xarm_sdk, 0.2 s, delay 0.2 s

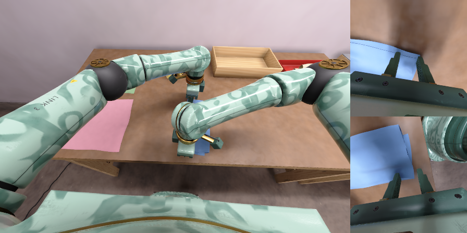R 329 -23 22, 3 0 -100, -100 9 -3, 38. L 554 -44 20, -4 1 -100, 100 -7 -4, 38. Base. Camera 168 4 482, 54 3 -84, 6 -100 0
right.set_servo_cartesian([328.8, -23.1, 21.8, -178.2, 0.4, -95.1])
right.set_gripper_position(292)
left.set_servo_cartesian([553.9, -43.9, 20.4, -177.4, -0.7, 85.7])
left.set_gripper_position(293)
base.move(0.0, 0.0, 0.0)

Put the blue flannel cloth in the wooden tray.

right.set_servo_cartesian([333.5, -23.1, 15.6, -178.1, 0.4, -95.1])
left.set_servo_cartesian([561.1, -47.3, 12.7, -177.5, -0.7, 85.7])
